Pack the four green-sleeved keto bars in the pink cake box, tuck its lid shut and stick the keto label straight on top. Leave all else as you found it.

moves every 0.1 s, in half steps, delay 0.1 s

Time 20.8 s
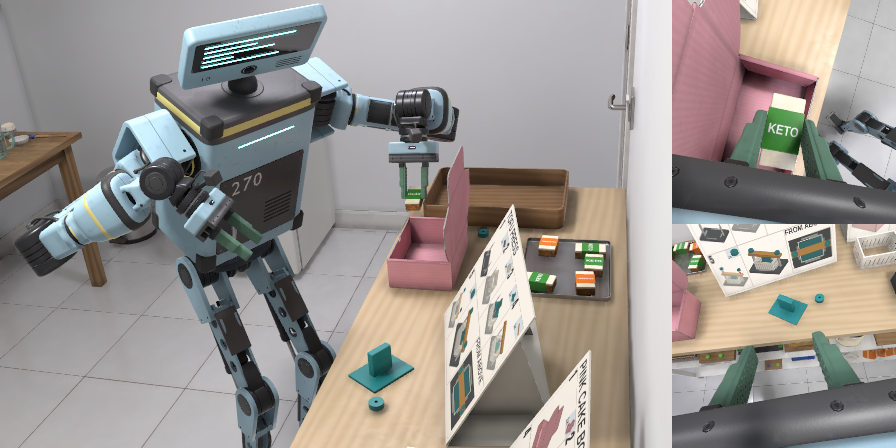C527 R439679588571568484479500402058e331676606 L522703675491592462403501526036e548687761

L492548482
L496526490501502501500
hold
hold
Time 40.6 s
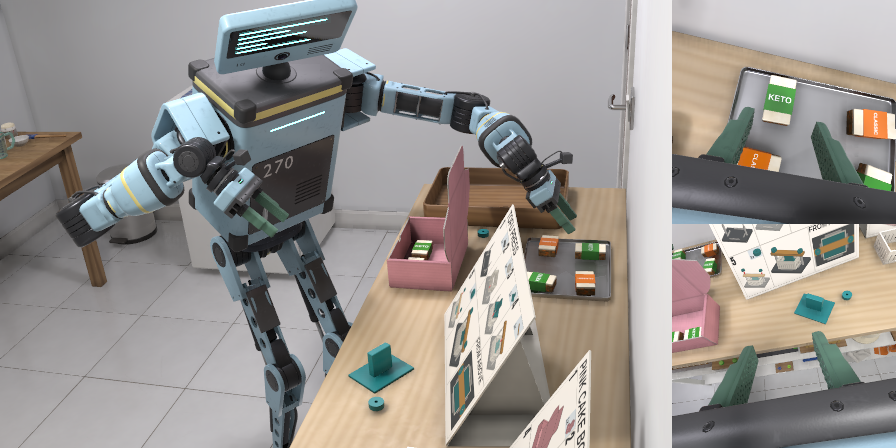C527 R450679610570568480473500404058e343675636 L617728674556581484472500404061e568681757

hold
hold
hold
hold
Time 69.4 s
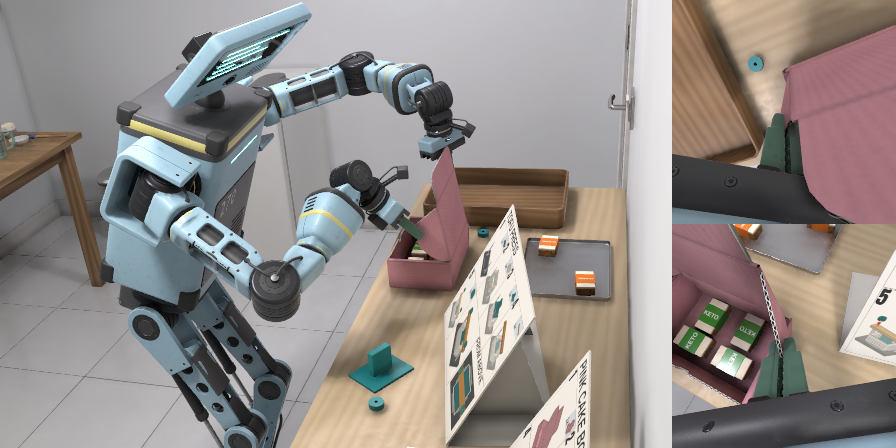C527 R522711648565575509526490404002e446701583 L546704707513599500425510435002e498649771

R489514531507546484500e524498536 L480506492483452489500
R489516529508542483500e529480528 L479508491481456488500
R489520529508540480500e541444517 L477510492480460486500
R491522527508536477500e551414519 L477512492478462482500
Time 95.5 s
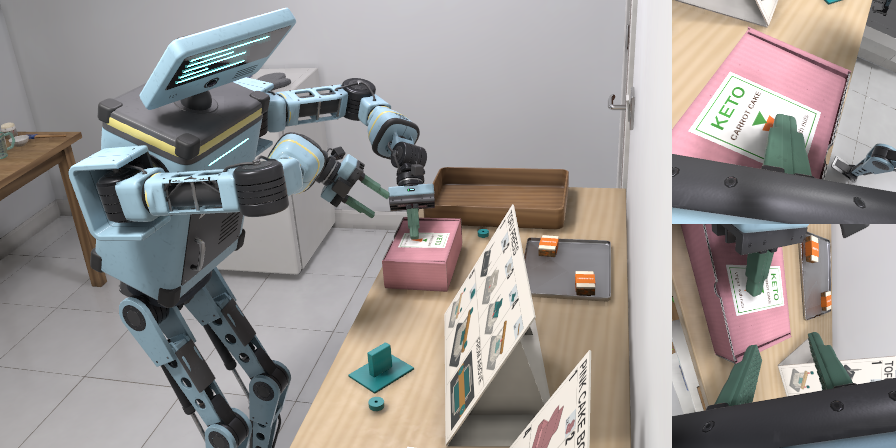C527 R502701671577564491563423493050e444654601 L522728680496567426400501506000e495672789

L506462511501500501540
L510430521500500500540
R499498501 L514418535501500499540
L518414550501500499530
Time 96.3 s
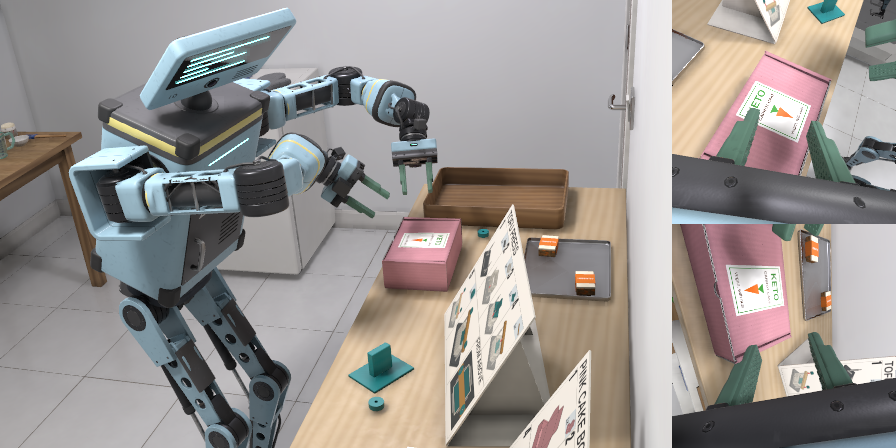C527 R502701671577563491563423493050e444654601 L527702696496567426400501506051e487664801

L509468525
L506484514
hold
L500500500
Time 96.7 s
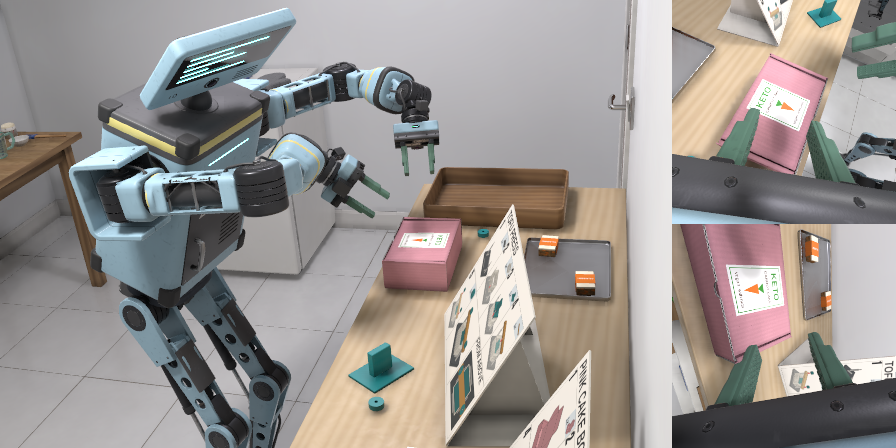C527 R502701671577563491563423493050e444654601 L529695702496567426400500506051e485663804

hold
hold
hold
hold
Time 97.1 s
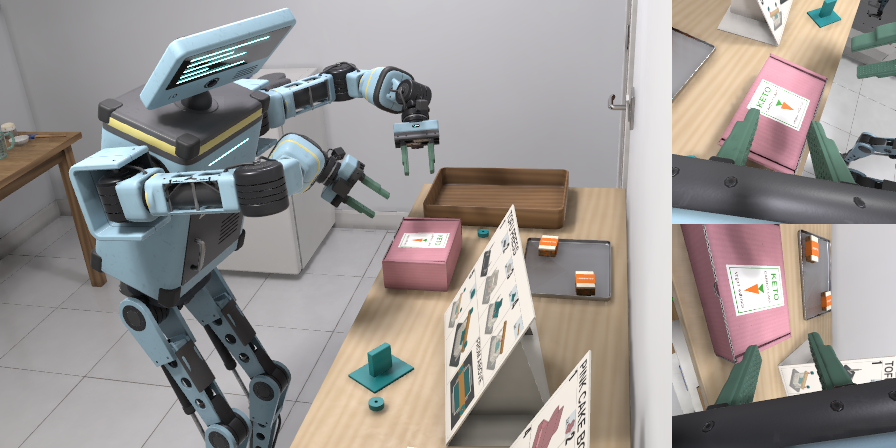C527 R502701671577563491563423493050e444654601 L529695702496567426400500506051e485663803

hold
hold
hold
hold
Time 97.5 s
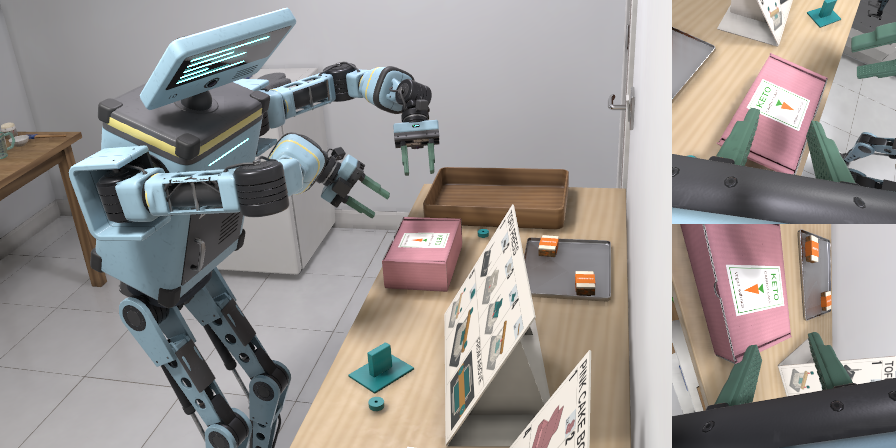C527 R502701671577563491563423493050e444654601 L529695702496567426400500506051e485663803

done
